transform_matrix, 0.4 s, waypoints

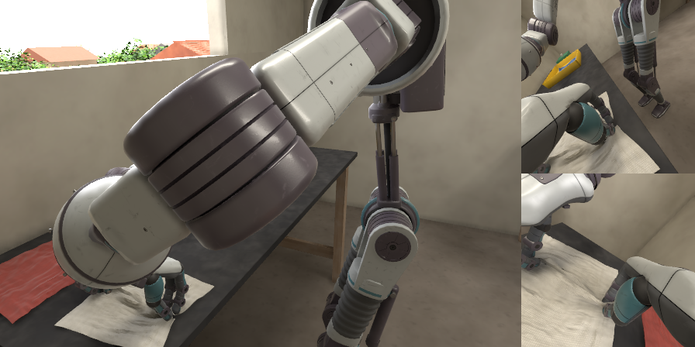R 577 342 21, -1 2 -100, 22 97 1, 1, tips 18 44 152, 26 61 154, 6 69 152. L 389 384 21, 0 -1 -100, 22 97 -1, 0, tips 26 -56 152, 30 -77 153, 5 -61 155. Base. Camera -4 922 565, 28 -90 -35, -96 -29 -3
right matrix: -0.975 0.224 -0.009 0.577 0.224 0.974 0.017 0.342 0.012 0.014 -1.000 0.021; gripper: 0.001; thumb: 0.018 0.044 0.152; index: 0.026 0.061 0.154; middle: 0.006 0.069 0.152
left matrix: -0.974 0.225 0.002 0.389 0.225 0.974 -0.010 0.384 -0.004 -0.009 -1.000 0.021; gripper: 0.000; thumb: 0.026 -0.056 0.152; index: 0.030 -0.077 0.153; middle: 0.005 -0.061 0.155
base: 0.000 0.000 0.000

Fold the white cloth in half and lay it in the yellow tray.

right matrix: -0.974 0.225 -0.006 0.578 0.225 0.974 0.008 0.340 0.008 0.006 -1.000 0.037; gripper: 0.000; thumb: 0.024 0.065 0.145; index: 0.028 0.044 0.148; middle: 0.006 0.068 0.151
left matrix: -0.974 0.225 0.004 0.389 0.225 0.974 0.002 0.384 -0.003 0.003 -1.000 0.037; thumb: 0.024 -0.072 0.144; index: 0.030 -0.071 0.151; middle: 0.007 -0.053 0.150
